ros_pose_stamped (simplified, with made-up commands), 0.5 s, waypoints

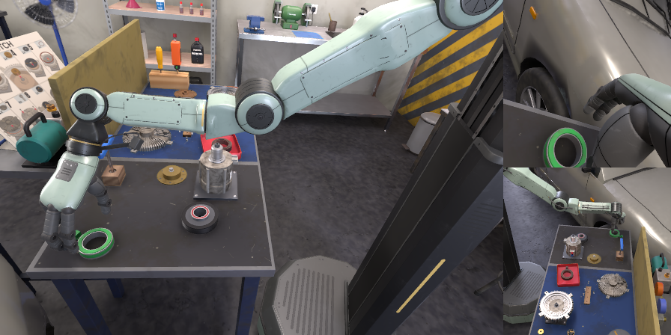R 701 332 76, 0 0 -100, 3 100 0, 92, tips 20 1 149, 31 112 150, 8 112 150, -13 48 79. Base. Camera 291 645 582, 14 -78 -61, -96 -25 9
pose: {position: {x: 0.7013, y: 0.3321, z: 0.0761}, orientation: {x: 0.014, y: 1.000, z: 0.000, w: 0.002}}
gripper: {position: 0.0918}
thumb: {thumb_x: 0.0195, thumb_y: 0.0009, thumb_z: 0.1488}
index: {index_x: 0.0305, index_y: 0.1119, index_z: 0.1504}
middle: {middle_x: 0.0082, middle_y: 0.1116, middle_z: 0.1500}
ring: {ring_x: -0.0134, ring_y: 0.0481, ring_z: 0.0793}
base: {forward: 0.0000, left: 0.0000, turn_left: 0.000}

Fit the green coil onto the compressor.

pose: {position: {x: 0.7016, y: 0.3310, z: 0.0335}, orientation: {x: 0.014, y: 1.000, z: 0.000, w: 0.002}}
gripper: {position: 0.0914}
thumb: {thumb_x: 0.0196, thumb_y: 0.0009, thumb_z: 0.1489}
index: {index_x: 0.0305, index_y: 0.1121, index_z: 0.1504}
middle: {middle_x: 0.0082, middle_y: 0.1115, middle_z: 0.1500}
ring: {ring_x: -0.0134, ring_y: 0.0481, ring_z: 0.0788}
base: {forward: 0.0001, left: 0.0000, turn_left: 0.000}
